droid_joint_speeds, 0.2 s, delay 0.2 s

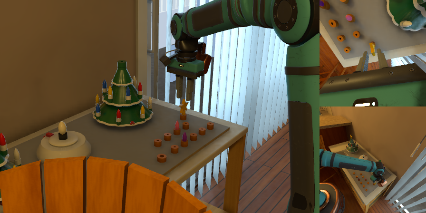R joints 15 10 100 0 70 59, 721 -179 92, 0 0 -100, 96 28 0, 26. Camera -260 655 613, 73 -55 -40, -59 -80 2

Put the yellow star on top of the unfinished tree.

[0.00, 0.03, 0.07, 0.00, -0.10, 0.00, 0.76]
